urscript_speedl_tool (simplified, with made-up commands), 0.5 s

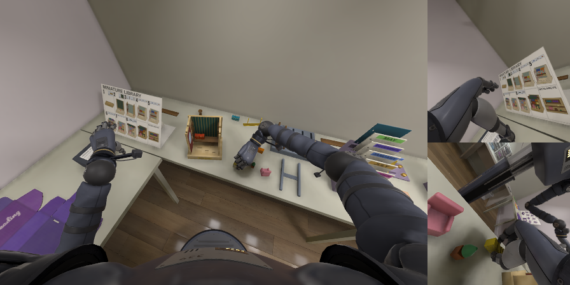R 124 633 347, -45 89 -1, -39 -21 -90, 6, tips 15 31 124, 16 61 125, 6 44 66, -10 41 59, -21 41 53. L -396 456 375, -27 77 58, 32 64 -69, 96, tips 15 12 123, 21 -106 124, 4 -106 125, -13 -107 122, -28 -104 102. Base. Head 0 52. Camera 671, 0 79 61, 100 0 0

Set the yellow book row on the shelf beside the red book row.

right: speedl(in_tool([-0.057, 0.022, -0.033, 0.27, -0.16, 0.61]), a=5)
right: rq_move(255)
right: set_thumb([0.000, 0.000, 0.000])
right: set_index([0.000, 0.000, 0.000])
right: set_middle([0.000, 0.002, -0.003])
right: set_ring([0.000, 0.000, 0.000])
right: set_little([0.000, 0.000, 0.000])
left: speedl(in_tool([0.000, 0.000, 0.000, 0.00, 0.00, 0.00]), a=5)
left: rq_move(0)
left: set_thumb([0.000, 0.000, 0.000])
left: set_index([0.000, 0.000, 0.000])
left: set_middle([0.000, 0.000, 0.000])
left: set_ring([0.000, 0.000, 0.000])
left: set_little([0.000, 0.000, 0.000])
set_base([0.000, 0.000, 0.000])
set_head([0.00, 0.00])
